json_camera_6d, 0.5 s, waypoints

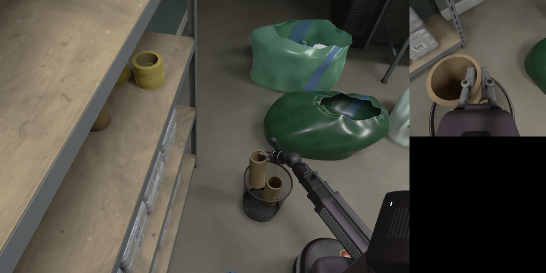R 299 83 1653, -57 -14 81, 74 -51 43, 11. Camera 1743, 2 -63 -77
{"arm": {"position": [0.299, 0.083, 1.653], "rotation": [-0.354, -0.846, -0.398, 0.740, -0.514, 0.434], "gripper": 0.011}}

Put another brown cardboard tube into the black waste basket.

{"arm": {"position": [0.299, 0.089, 1.660], "rotation": [-0.352, -0.848, -0.396, 0.740, -0.512, 0.436], "gripper": 0.000}}
